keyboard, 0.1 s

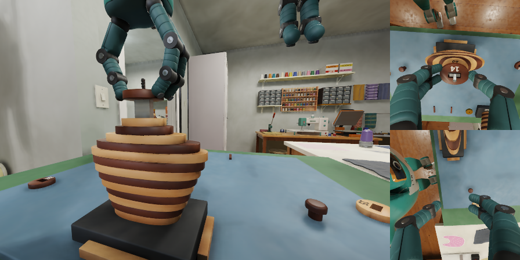R 119 -104 130, 1 100 1, 26 -1 96, 52, tips 0 -35 145, 12 34 146, -12 34 146. L -72 -42 182, 0 100 0, -97 0 26, 49, tips 0 34 145, 12 -31 146, -12 -33 146. Base. Head 0 5. Camera 1034, 0 9 100, 100 0 0

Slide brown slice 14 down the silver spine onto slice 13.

L> f8 x15 thumb 0 2 0 index 0 -1 0 middle 0 -1 0
